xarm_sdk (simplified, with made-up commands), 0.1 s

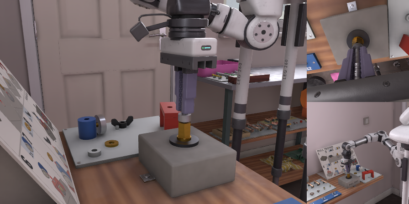R 657 221 124, 0 0 -100, -4 -100 0, 11. Camera 934 616 256, -46 -85 -25, -88 47 0
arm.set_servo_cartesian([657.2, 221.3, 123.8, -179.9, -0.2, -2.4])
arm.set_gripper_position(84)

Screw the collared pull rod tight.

arm.set_servo_cartesian([657.2, 221.3, 122.8, -180.2, 0.2, -30.9])
arm.set_gripper_position(53)
